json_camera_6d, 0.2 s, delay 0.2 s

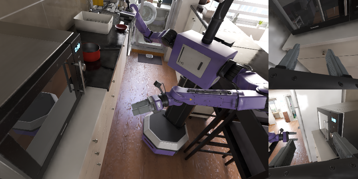R -68 -399 861, -25 71 -66, -96 -27 7, 94. L 3 92 669, -95 30 1, -6 -22 97, 66. Camera 856, 12 -71 -69
{"right": {"position": [-0.068, -0.399, 0.861], "rotation": [0.130, -0.655, -0.745, -0.960, -0.272, 0.071], "gripper": 0.094}, "left": {"position": [0.003, 0.092, 0.669], "rotation": [-0.297, -0.928, -0.224, -0.063, -0.215, 0.975], "gripper": 0.066}}

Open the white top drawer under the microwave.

{"right": {"position": [-0.068, -0.399, 0.860], "rotation": [0.131, -0.655, -0.744, -0.960, -0.271, 0.070], "gripper": 0.094}, "left": {"position": [-0.088, 0.144, 0.705], "rotation": [-0.460, -0.888, -0.018, -0.047, 0.004, 0.999], "gripper": 0.062}}
